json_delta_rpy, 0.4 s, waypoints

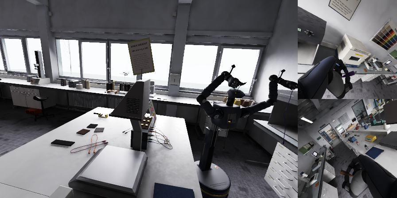R 408 -321 672, 82 44 -38, 43 -90 -10, 2, tips 18 34 106, 19 57 108, 6 44 64, -10 43 56, -22 42 51. L 390 372 672, 82 -44 -38, -43 -90 10, 1, tips 17 -35 106, 19 -56 108, 6 -45 62, -10 -43 56, -22 -42 51. Base. Camera 1190 -1320 761, -93 26 -25, 25 97 7

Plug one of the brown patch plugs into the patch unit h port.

{"right": {"position": {"x": -1.2, "y": -0.2, "z": 0.3}, "grip": 0.00, "thumb": {"thumb_x": 0.2, "thumb_y": 3.1, "thumb_z": -1.3}, "index": {"index_x": 0.8, "index_y": -4.9, "index_z": -2.4}, "middle": {"middle_x": 0.0, "middle_y": 0.0, "middle_z": 0.1}, "ring": {"ring_x": -0.1, "ring_y": 0.1, "ring_z": -0.3}, "little": {"little_x": 0.5, "little_y": 0.0, "little_z": 0.3}}, "left": {"position": {"x": -1.3, "y": -0.1, "z": 0.4}, "grip": 0.00, "thumb": {"thumb_x": 1.4, "thumb_y": -8.3, "thumb_z": -3.4}, "index": {"index_x": 1.8, "index_y": 7.9, "index_z": -4.5}, "middle": {"middle_x": 0.0, "middle_y": -0.1, "middle_z": 0.0}, "ring": {"ring_x": -0.2, "ring_y": -0.3, "ring_z": -0.2}, "little": {"little_x": 0.6, "little_y": 0.5, "little_z": 0.3}}, "base": {"forward": 76.9, "left": -0.9, "turn_left": -1.6}}
